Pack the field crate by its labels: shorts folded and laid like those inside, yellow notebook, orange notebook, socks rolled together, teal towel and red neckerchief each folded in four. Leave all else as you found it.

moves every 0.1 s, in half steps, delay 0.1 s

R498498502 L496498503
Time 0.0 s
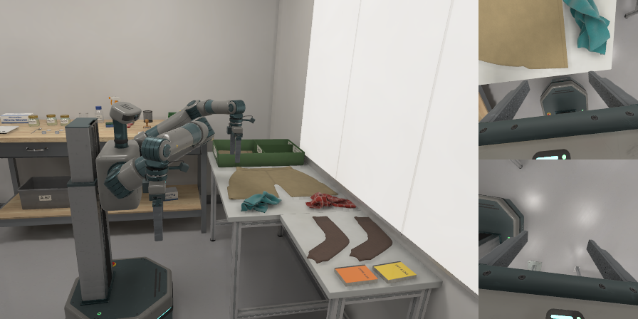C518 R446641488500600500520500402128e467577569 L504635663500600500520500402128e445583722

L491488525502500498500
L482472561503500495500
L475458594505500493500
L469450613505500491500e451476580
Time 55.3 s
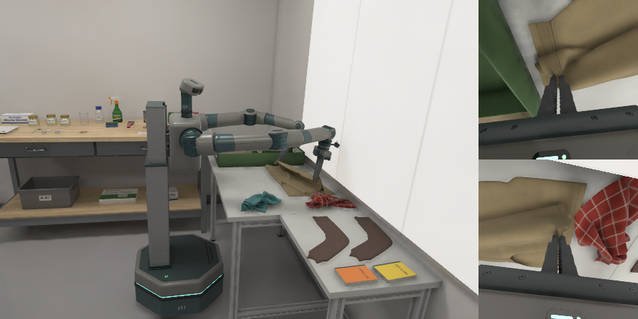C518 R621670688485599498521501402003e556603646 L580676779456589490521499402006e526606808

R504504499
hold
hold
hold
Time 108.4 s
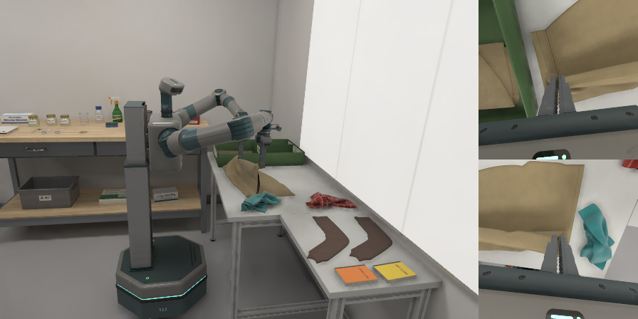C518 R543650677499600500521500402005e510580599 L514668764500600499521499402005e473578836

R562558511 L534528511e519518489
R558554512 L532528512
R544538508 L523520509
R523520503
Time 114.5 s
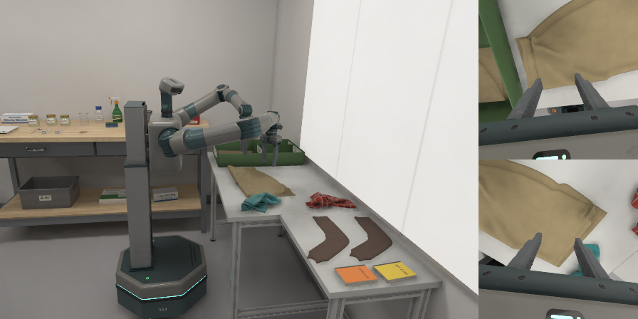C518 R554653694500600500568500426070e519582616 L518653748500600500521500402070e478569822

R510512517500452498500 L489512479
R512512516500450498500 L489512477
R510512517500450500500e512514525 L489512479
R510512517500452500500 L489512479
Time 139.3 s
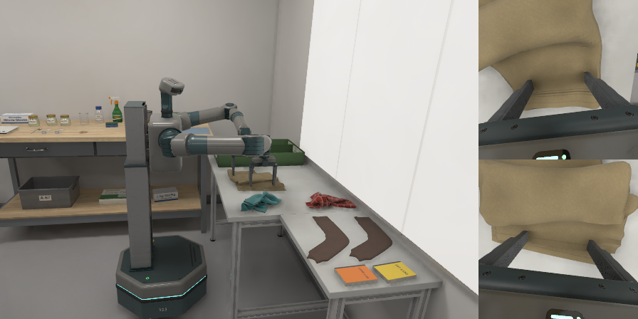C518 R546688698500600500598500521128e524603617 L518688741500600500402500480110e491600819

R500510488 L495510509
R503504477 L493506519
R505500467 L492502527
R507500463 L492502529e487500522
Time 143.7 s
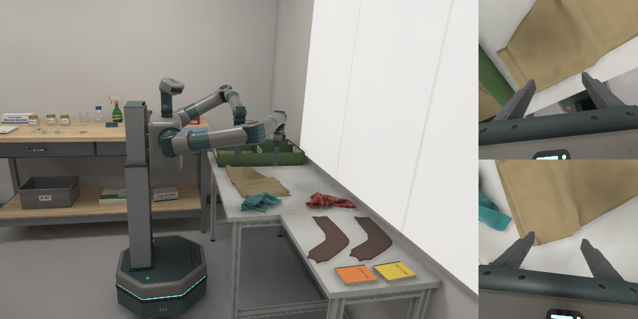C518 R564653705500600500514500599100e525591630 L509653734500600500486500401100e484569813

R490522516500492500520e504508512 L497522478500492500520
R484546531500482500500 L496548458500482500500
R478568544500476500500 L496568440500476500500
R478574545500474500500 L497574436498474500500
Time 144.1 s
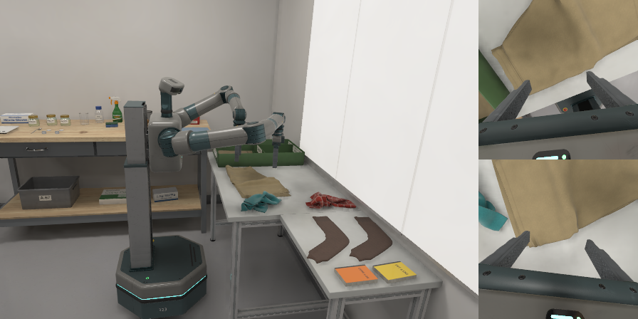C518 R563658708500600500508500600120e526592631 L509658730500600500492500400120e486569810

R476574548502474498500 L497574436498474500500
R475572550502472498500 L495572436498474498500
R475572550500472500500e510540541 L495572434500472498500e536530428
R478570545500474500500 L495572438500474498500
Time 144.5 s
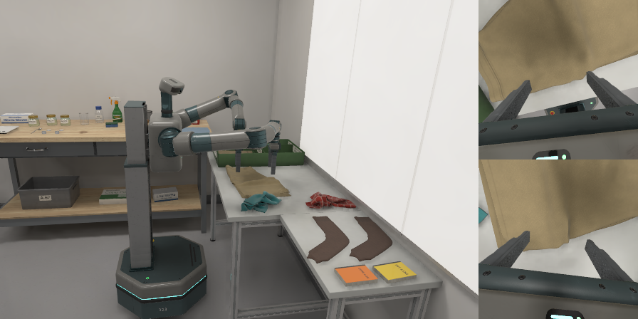C518 R559670716500600500493500600120e528599636 L509671720500600500507500400120e493575800

R484566532500482500500 L496564456500482500500
R490558518 L497556476
R495552507 L497550492
R496548503 L498546498
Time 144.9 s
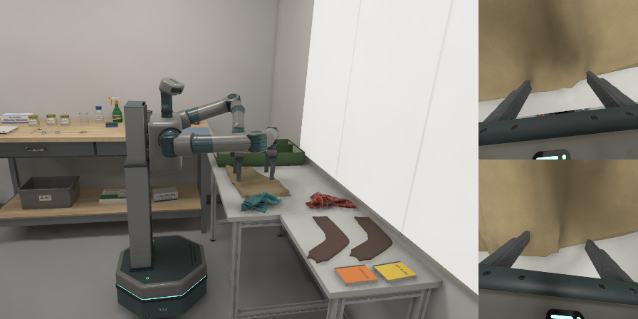C518 R557682721500600500483500599120e529604641 L508681712500600500517501401120e497580790

R498538500 L498538500
R498528500 L498528500
R500520500 L498520500
R498516500 L498516500
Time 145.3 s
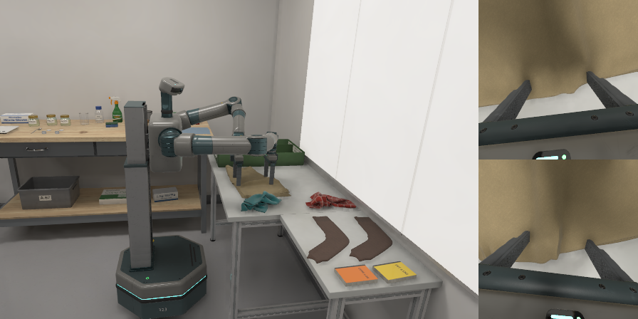C518 R557688721500600500483500599120e530609641 L509688712500600500517500401120e499584789

L498510500
L498506500
R498502500
R498502500500500500490 L498504500500500500490
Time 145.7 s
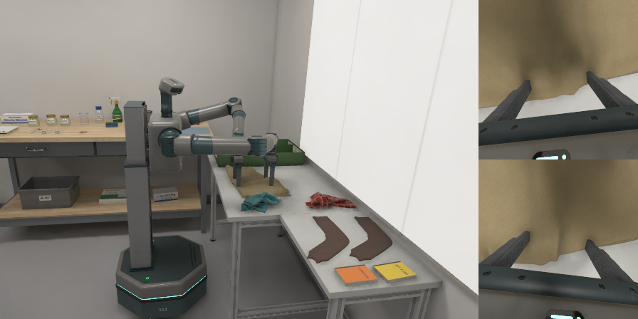C518 R557689721500600500483500599120e530610641 L508689712500600500517500401120e499586789

R498502500500500500490 L498504500500500500490
R498502500500500500490 L498504500500500500490
R498502500500500500490
hold
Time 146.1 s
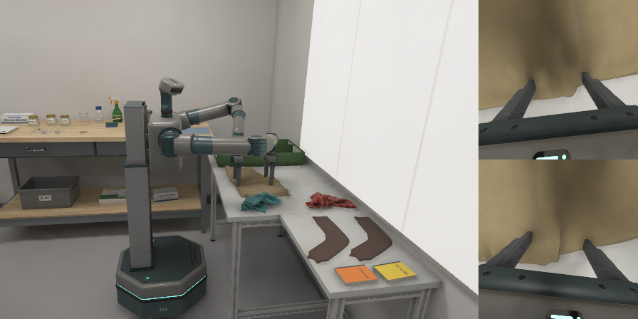C518 R557690721500600500483500599110e530610641 L508689712500600500517500401100e499586788

hold
hold
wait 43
R498502500500500500490 L498504502500500500490
R498502500500500500490 L498504502500500500490
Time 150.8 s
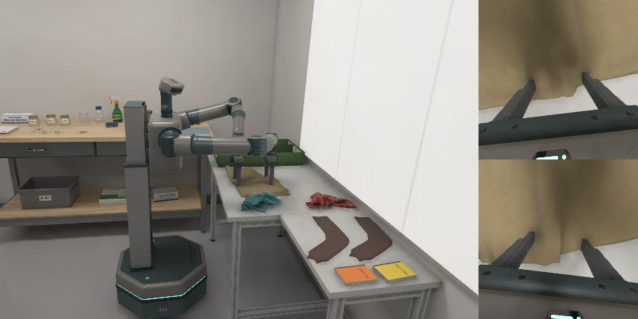C518 R557690721500600500483500599100e530610641 L508689712500600500517500401095e499586788

R498502500500500500490 L498504502500500500490
R498502500500500500490
hold
R498502500500500500497
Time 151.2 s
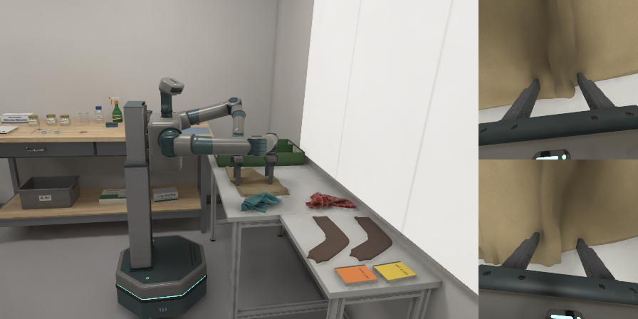C518 R557689721500600500483500599080e530610642 L509689712500600500517500401080e499586789

hold
hold
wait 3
R498502500500500500503
hold
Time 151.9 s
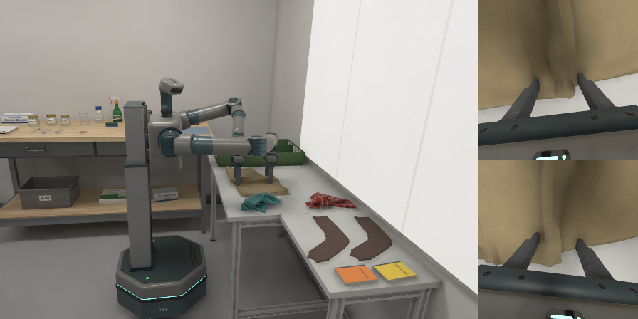C518 R557689721500600500483500599079e530610642 L509689712500600500517500401080e499586789

R498502498500500500497
hold
hold
hold
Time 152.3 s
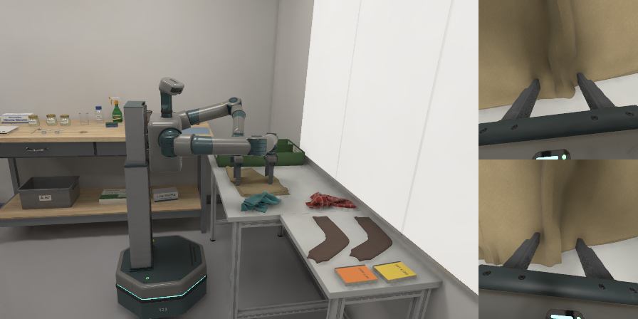C518 R557689721500600500483500599078e530610641 L509689712500600500517500401080e499586789

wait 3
R498502500500500500503
hold
hold
R498502500500500500497
hold
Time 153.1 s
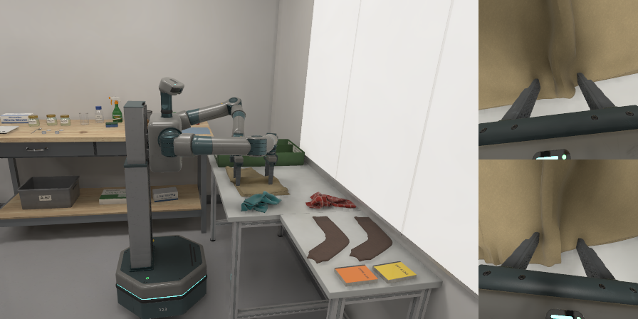C518 R557689721500600500483500599081e530610641 L509689712500600500517500401080e499586789

hold
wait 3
R498502500500500500503
hold
hold
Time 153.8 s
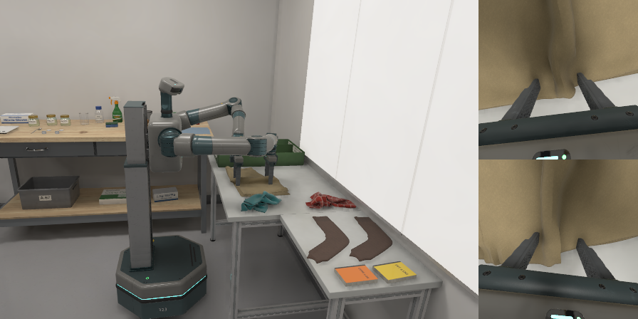C518 R557689721500600500483500599081e530610641 L509689712500600500517500401080e499586789

R498502498500500500497
hold
hold
hold
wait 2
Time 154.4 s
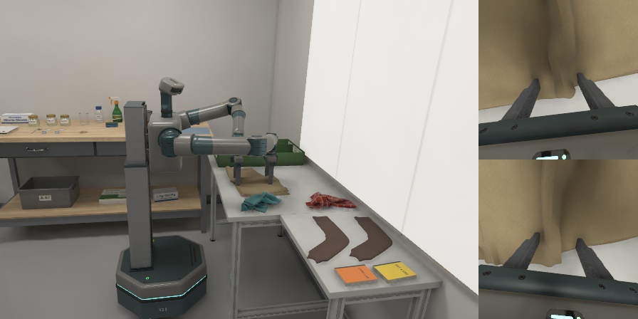C518 R557689721500600500483500599078e530610641 L509689712500600500517500401080e499586789

R498502500500500500503
hold
hold
R498502500500500500497
hold
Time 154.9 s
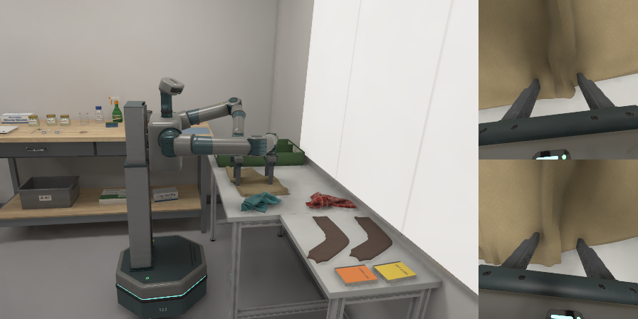C518 R557689721501600500483500599081e530610641 L509689712500600500517500401080e499586789

hold
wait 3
R498502500500500500503
hold
R498502500500500500497
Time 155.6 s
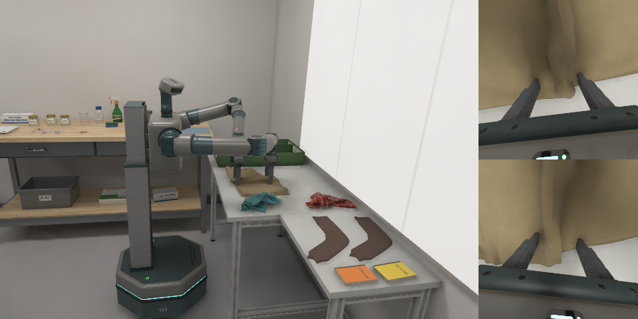C518 R557689721501600500483500599081e530610641 L509689712500600500517500401080e499586789

hold
hold
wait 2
R498502500500500500490 L498504500500500500490
R498502500500500500490 L498504500500500500490
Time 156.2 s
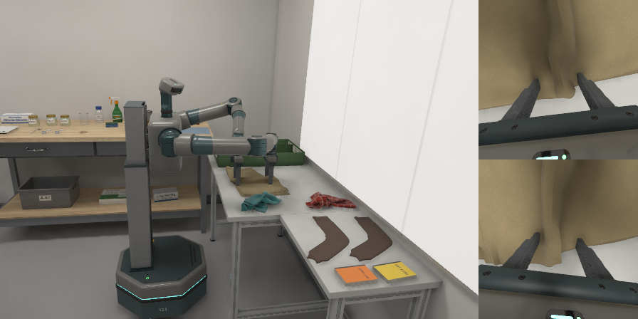C518 R557689721501600500483500599078e530610641 L509689712500600500517500401080e499586789

R498502498500500500490 L498504500500500500490
R498502498500500500490 L498504500500500500490
R498502498500500500497 L498504500500500500490
hold
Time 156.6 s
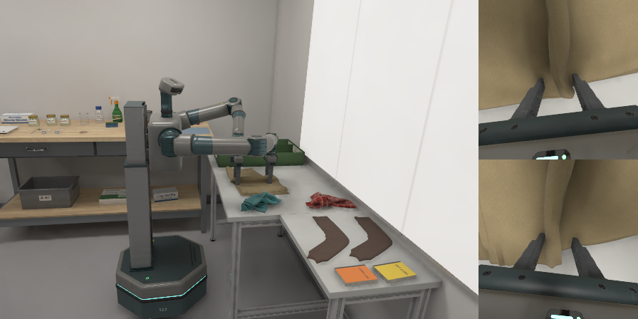C518 R557689721501600500483500599058e530610641 L509689712500600500517500401060e499586788

hold
L498504500500500500497
hold
hold
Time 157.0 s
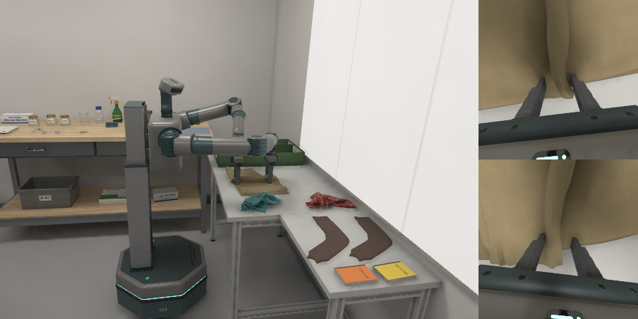C518 R557689721501600500483500599055e530610641 L509689712500600500517500401053e499586788

R498502500500500500490 L498504502500500500490
R498502500500500500490 L498504502500500500490
R498502500500500500490 L496504503500500500490
R498502500500500500490 L496504501500500500490
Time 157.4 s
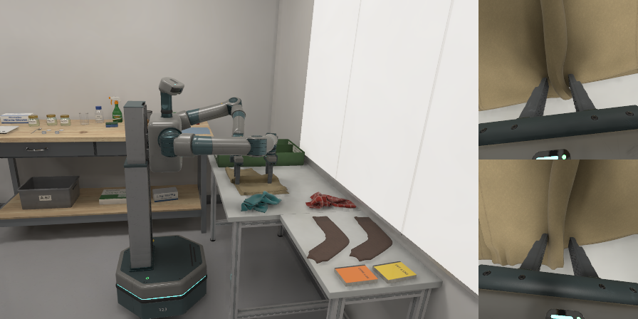C518 R557689721501600500483500599045e530610641 L509689712500600500517500401043e499586788

R498504500500500500495 L496504501500500500496
hold
R498502500500500502497
hold
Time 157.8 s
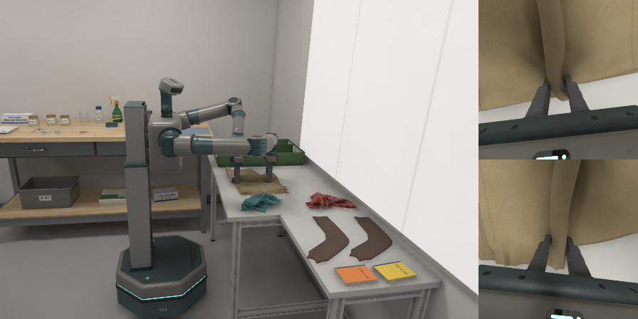C518 R557689721501600500483500599031e530610641 L509689712501600500517500401030e499585789

R498504500500500500490 L498504502500500502490
R496504501500500500490 L498504502500500502490
R496504501500500500491e501500506 L498506502500500500490
R498502500498500500491e501500508 L498506502500500500490
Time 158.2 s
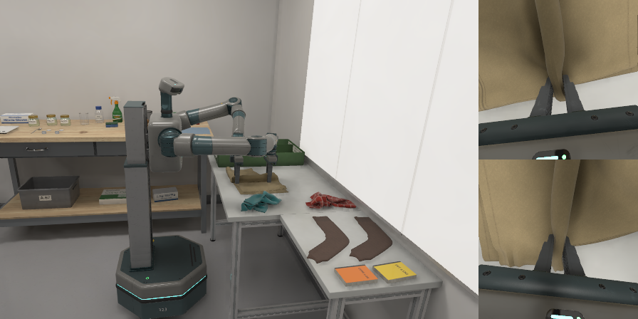C518 R557689721500600501483500599011e530610641 L509689712500600500517500401021e499586789

R498504500498500500494e499498506 L496506503500500500490
R498504498500500500494 L496506503500500500493e501504496
R498504498500500500500 L496504503500500500493e499500496
L498506500500500500495e503502494
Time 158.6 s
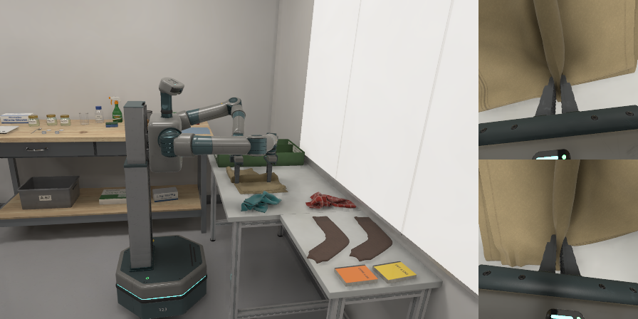C518 R557689721500600500483500599008e530609642 L509689712500600500517500402010e499586789

L496506501500500500495
L496506501500500500495
hold
hold
hold
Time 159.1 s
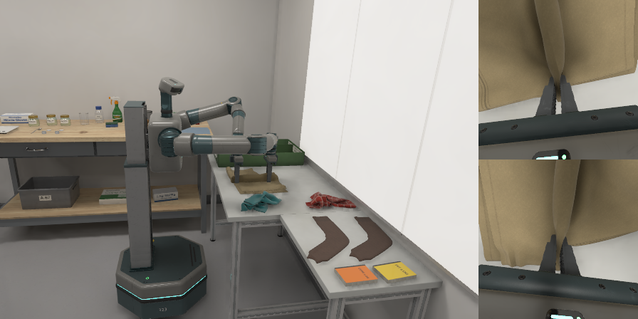C518 R557689721500600500483500599008e530609642 L509689712501600500517500402009e499585789

R498488500 L498490500
R496474501 L498476500
R496460501 L498464500
R496450501 L498454500
R496448499 L498452500
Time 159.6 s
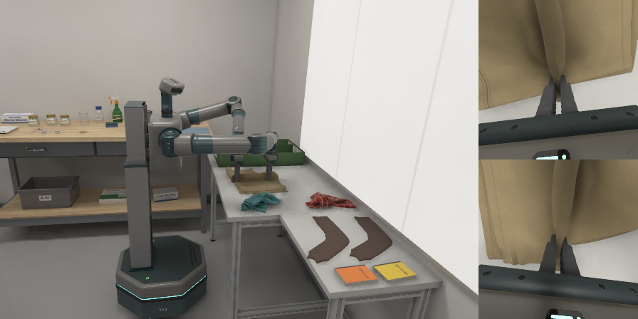C518 R557686721500600500483500599008e530606641 L509685712501600500517500402009e498582789

R496448499 L498450500
R498438500 L498440500
R498426500 L498428502e483460506
R498418502 L498418502
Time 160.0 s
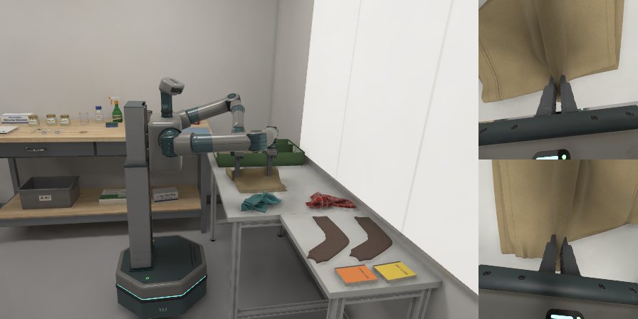C518 R557678721500600500483500599008e529603641 L509678712501600500517500402009e497579790

R496414501 L496414501
R496414501 L496414501
R496412501e491454505 L498414500
R498414500 L498414500
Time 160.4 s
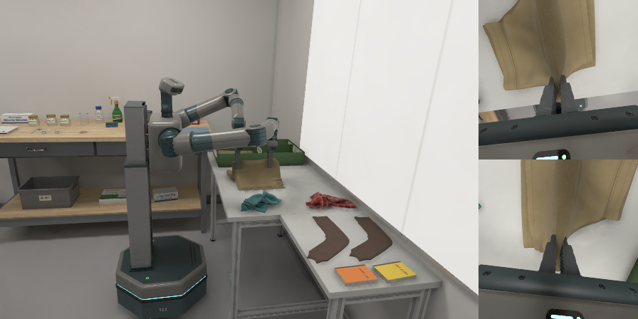C518 R557664721500600500483500599008e528596641 L509664712501600500517499402009e493571792

R498412500 L498414500
R498412500 L498412500e478460501
R496412501 L498414500e478460501
R496412501 L496414501e478462499
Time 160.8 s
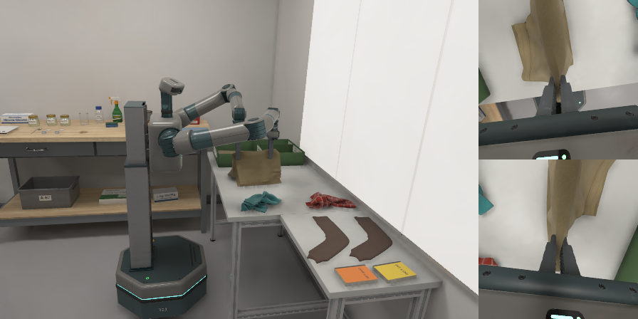C518 R557650721500600500483500599008e526588642 L509650712501600500517499402009e489564793

R496418501 L496418501e480468499
R498440500 L498440500
hold
R498488500 L498488500
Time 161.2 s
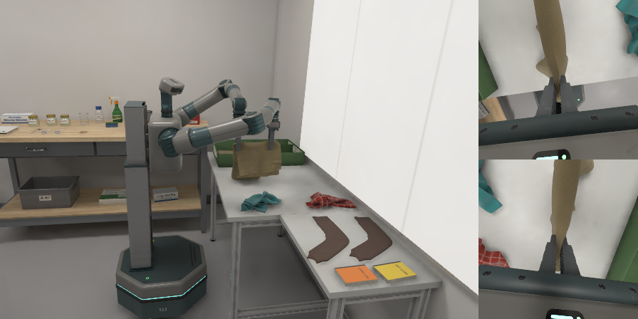C518 R557637721500600500483500599008e525581643 L509637712501600500517500402009e485558793

hold
hold
hold
hold
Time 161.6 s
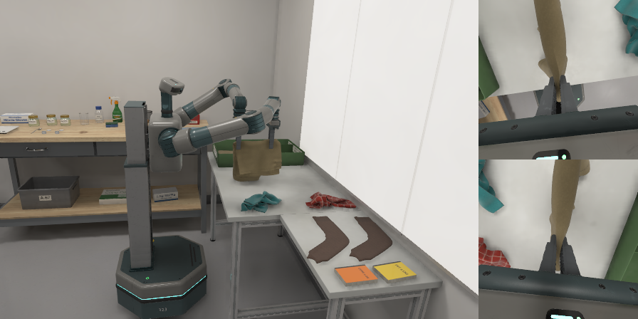C518 R557636721500600500483500599008e524581643 L509636712500600500517500402009e485557793

R498496500 L498496500
R498488500e501490504 L498488502e504494499
R498472500e501474504 L498472500e504478499
R496452501e501458504 L496454501e504460499
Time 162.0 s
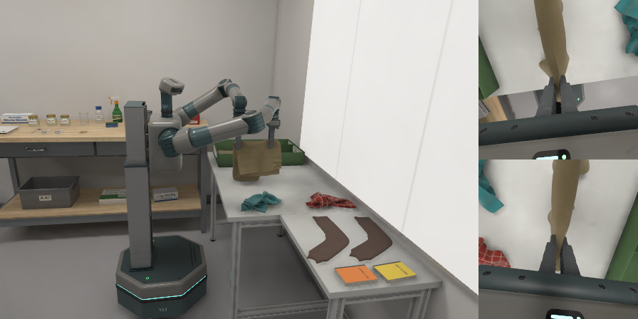C518 R557636721500600500483500599008e524580643 L509636712500600500517500402009e485557793

R496438501e501448506 L496440501e502448498
R496430501e499442506 L496430501e500444498
R498434500e499444506 L498434500e500446500
R498440500e501448506 L498440502e502450500
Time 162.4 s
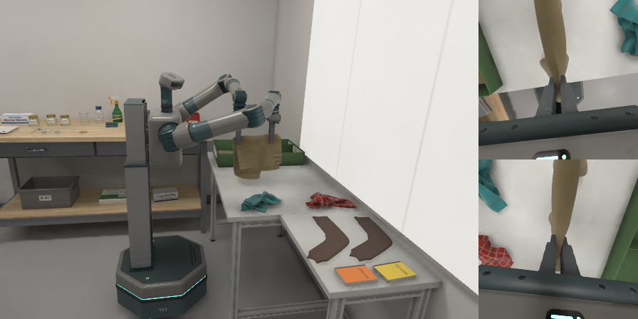C518 R557627721500600500483500599008e524572643 L509627712500600500517500402009e485549793

R498444500e503452506 L498446502e504452499
R496444501e503450506 L498444502e504450499
R496442501e501448506 L498442500e504448497
R496444501e501448504 L496444501e504450497
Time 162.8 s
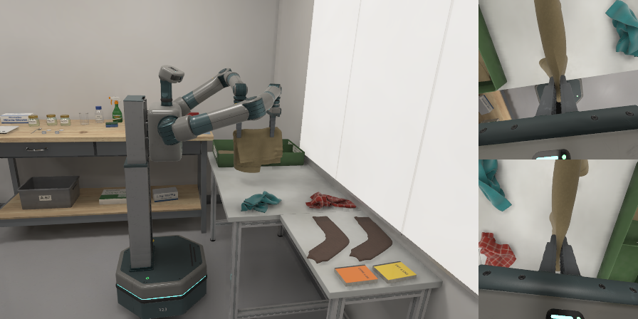C518 R557617721500600500483500599008e524563644 L509617713500600500517500402009e484540794

R496444501e501450504 L496444501e504450497
R498450500e503454504 L496450501e506454499
R498462500e505462503 L498462500e508460499
hold
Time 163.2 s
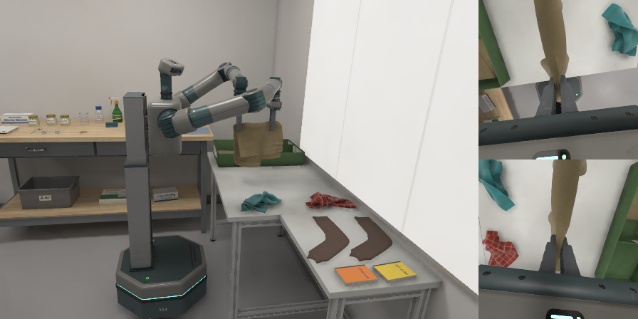C518 R557608721500600500483500599008e524554644 L509608712500600500517500402009e484530793

hold
hold
hold
hold
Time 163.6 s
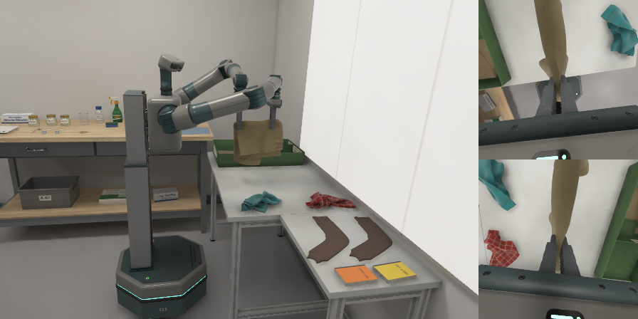C518 R557606721500600500483500599008e524551643 L509606712500600500517500402009e485527793

hold
hold
hold
hold
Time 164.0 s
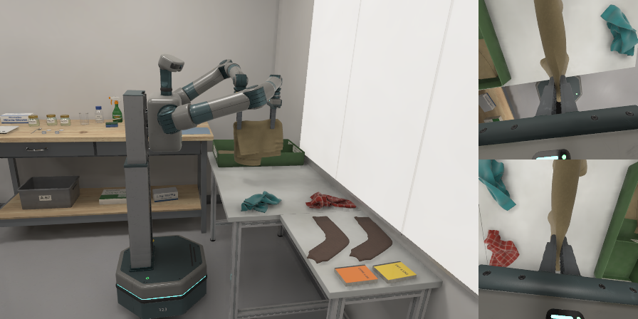C518 R557606721500600500483500599008e524551643 L509606712500600500517500402009e485527793

hold
hold
hold
hold
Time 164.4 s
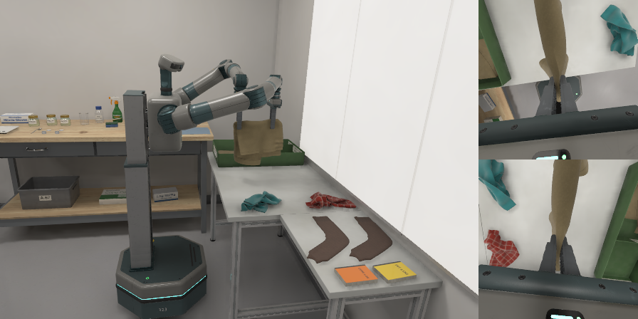C518 R557606721500600500483500599008e524551643 L509606712500600500517500402009e485527793

hold
hold
hold
hold
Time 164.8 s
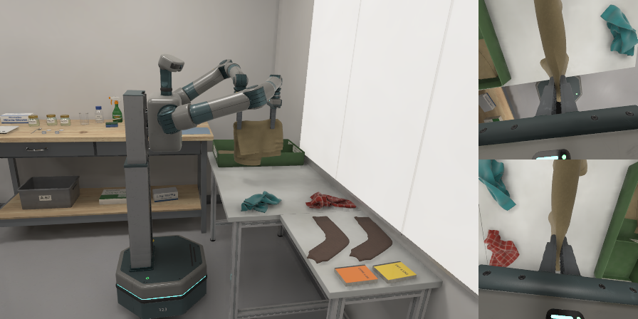C518 R557606721500600500483500599008e524551643 L509606712500600500517500402009e485527793

hold
hold
hold
hold
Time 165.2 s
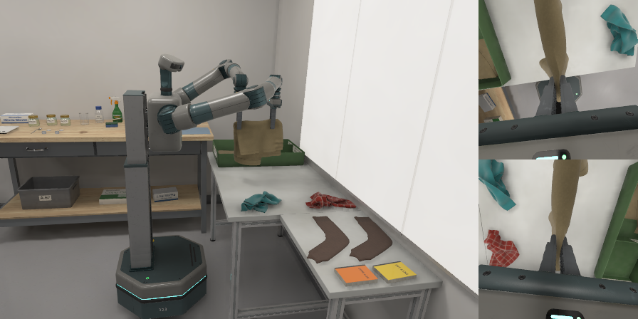C518 R557606721500600500483500599008e524551643 L509606712500600500517500402009e485527793

hold
hold
hold
hold
hold
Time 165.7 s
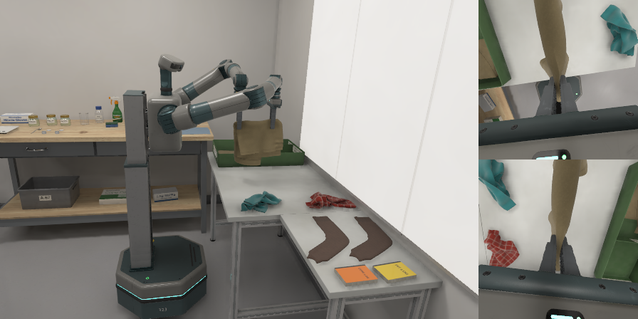C518 R557606721500600500483500599008e524551643 L509606712500600500517500402009e485527793

hold
hold
hold
hold
R501494506500506500500 L500496516500506500500
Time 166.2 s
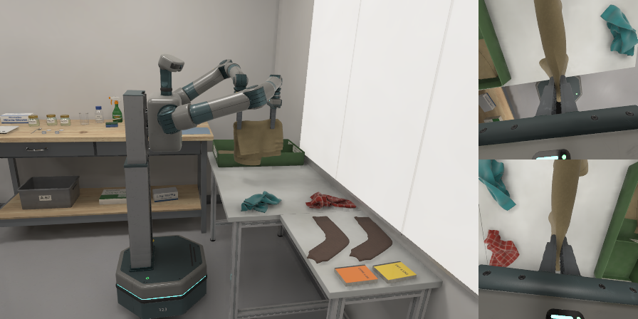C518 R557606721500600500483500599008e524551643 L509606712500600500517500402009e485527793

R508494511500512500500 L504494532502512502500
R510492515500516500500 L508492543500518502500
R512492516500518500500 L511492549502520502500
R513494518502524500500 L511494561502524500500
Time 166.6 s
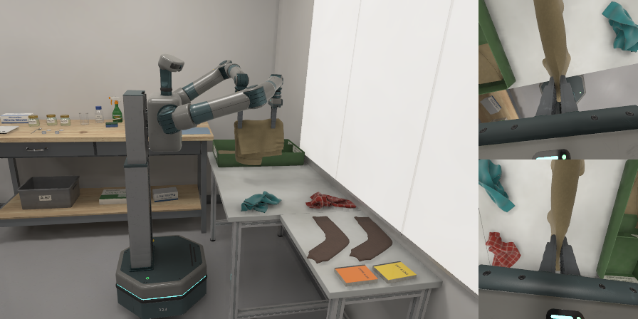C518 R559605722500600500489500599008e524550645 L510605717500600500511500401009e485528797

R511494519504532499500 L508496572506530499500
R507496519506538499500 L507496582506536499500
R505496520506540499500 L510496585506540499500e484522561
R503498522506540499500e498496512 L512498587506540499500e482522561
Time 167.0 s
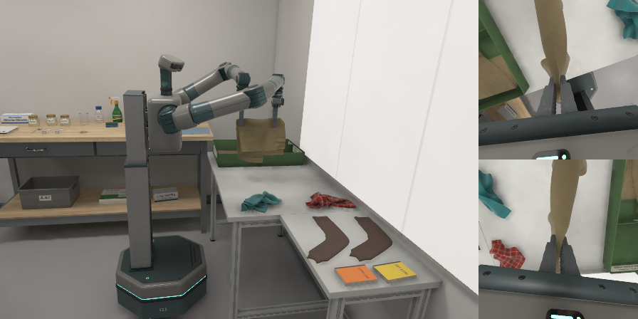C518 R561605726500600502507498600008e525550648 L512605729500600502493502400008e483531806

R503498522506540499500 L514498587508540499500e482522557
R501496522508540497500 L516498587508538499500e482524557
R499496520508540497500 L516496585508538499500e480524555
R497496521506538497500 L520496584506540497500e478524556
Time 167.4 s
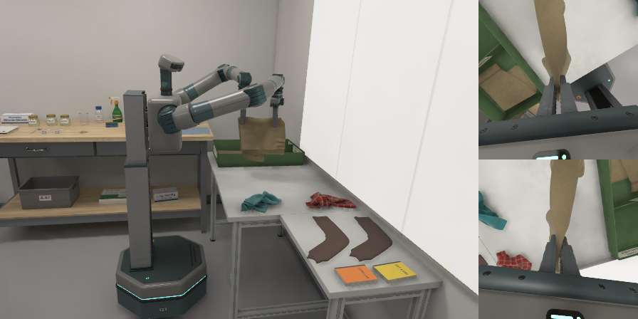C518 R562605729502600505529494595008e524549649 L515605743501600505471505405008e480535816

R495498521506538499500 L520498584506540497500
R493496525506540497500 L524498583506540497500
R491498525506540497500 L524498583508538497500
R491496525506540497500 L528496581507538495500
